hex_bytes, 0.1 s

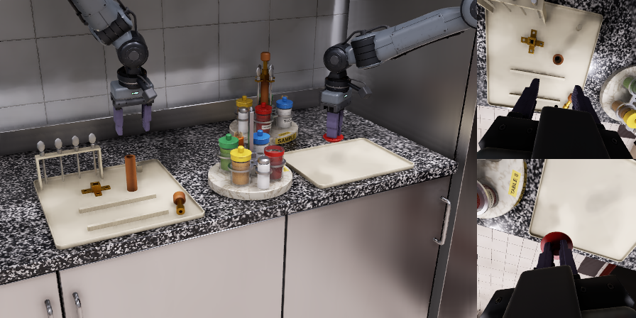R 267 542 1459, 0 100 0, 56 0 83, 15. L -263 482 1326, -9 98 19, 90 0 44, 59. Base. Camera 1522, 0 39 92, 100 -1 0

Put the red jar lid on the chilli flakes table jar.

8C46F27EB800800800E8B800800800800800800606800800800
